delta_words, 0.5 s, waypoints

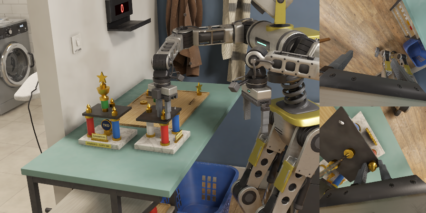R -17 645 1704, 0 100 0, 73 0 -69, 32. L 274 564 1386, 0 100 0, -26 0 96, 110. Base. Camera 793, -2 34 94, 100 5 0

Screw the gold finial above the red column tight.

R right 0 tipaway 0 close 32 L right 0 B500500500
